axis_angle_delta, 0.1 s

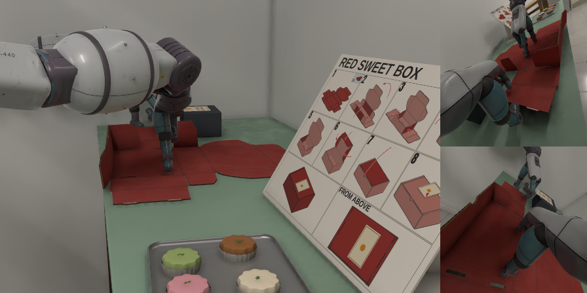R 766 141 20, 1 0 -100, 14 99 0, 72, tips 21 -7 153, 20 117 156, 9 55 83. L 754 407 26, 9 -13 -99, -59 80 -15, 27, tips 24 -25 133, 25 -91 135, 8 -54 93. Base. Camera 616 -917 318, 25 94 -25, 97 -25 0

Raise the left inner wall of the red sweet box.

right position: -0.2 -0.2 -1.4; rotation: -0.31 0.92 0.25 0.5; gripper: 5.7; thumb: 0.0 0.6 0.1; index: 0.2 0.0 0.0; middle: 0.0 0.0 0.1
left position: 0.0 -0.6 1.4; rotation: -0.23 0.77 0.59 0.3; gripper: 2.6; thumb: 0.2 -0.1 0.0; index: 0.0 0.0 0.0; middle: 0.0 0.0 0.0
base: 0.0 0.0 0.0
